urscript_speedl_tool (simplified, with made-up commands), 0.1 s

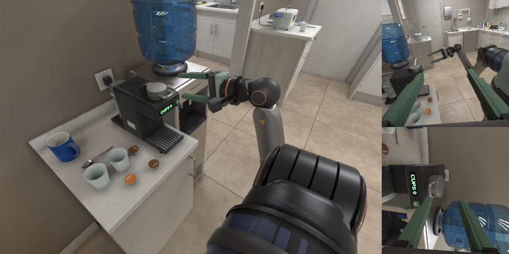R -19 259 472, -78 24 58, -14 -97 22, 50. L -311 79 52, 74 17 65, 66 -1 -75, 80. Camera 1372, 0 66 75, 100 0 0

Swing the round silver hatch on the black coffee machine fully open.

right: speedl(in_tool([-0.006, -0.021, 0.048, -0.08, -0.11, -0.33]), a=5)
right: rq_move(95)
left: speedl(in_tool([0.000, 0.000, 0.000, 0.00, 0.00, 0.00]), a=5)
left: rq_move(0)
